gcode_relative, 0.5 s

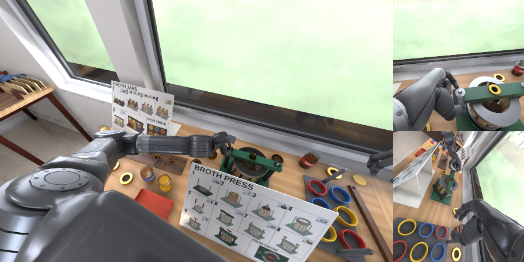R 473 -376 292, 0 0 -100, 21 98 0, 31, tips 15 23 124, 23 69 125, 7 70 125, -10 40 66, -21 39 59. L 445 65 166, 19 -53 -83, -96 -28 -4, 10, tips 17 -29 106, 18 -64 108, 6 -45 65, -10 -42 58, -22 -41 52. Base. Head 27 48. Camera 63 35 686, 59 31 -75, 46 -89 0

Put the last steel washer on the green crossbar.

T1 G91 G1 X-0.3 Y0.1 Z0.2 A0.0 B0.0 C0.0 S30.7
T2 G91 G1 X-0.5 Y0.2 Z-8.6 A0.0 B0.0 C0.0 S0.0
